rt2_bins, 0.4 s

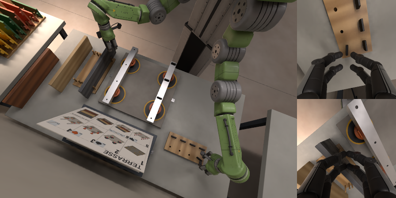R 424 -274 967, 1 9 -100, 8 99 9, 0, tips 19 -6 146, 18 7 146, -18 7 146, -18 -6 146. L 394 582 872, 0 0 -100, -97 -22 0, 18, tips 19 17 146, 18 -17 147, -18 -17 146, -18 17 147. Base. Camera 634 304 1691, -25 -23 -94, -79 61 6

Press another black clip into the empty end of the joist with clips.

0 128 128 128 128 128 128 254 128 128 128 128 128 128 128 128 128 128 128 128 127 128 102 129 129 128 218 128 128 128 128 128 128 128 128 128 128 128 128 128 128 128
